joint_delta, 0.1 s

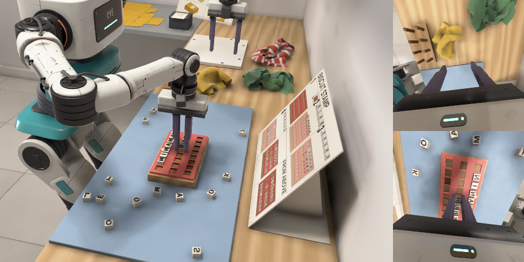R joints 83 49 -85 110 -94 91 151, 430 -212 60, 0 0 -100, -100 1 0, 17. L joints 125 40 -116 93 -65 87 135, 482 226 204, 0 0 -100, 100 -2 0, 77. Torso joints 294. Base. Camera 602 -1035 664, -13 83 -55, 98 19 5

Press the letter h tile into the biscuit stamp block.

R497500499500497498500483 B500500500
